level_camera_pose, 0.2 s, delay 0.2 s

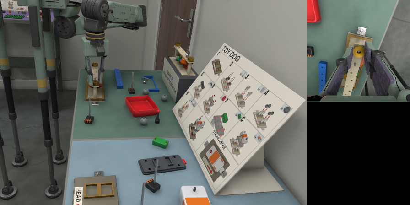R -174 409 932, 0 100 0, -91 0 -41, 24. Base. Camera 497, 5 46 89, 100 -10 0
R457602483500600500409500459024 B500500500

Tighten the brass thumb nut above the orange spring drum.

R457602483500600500414500552000
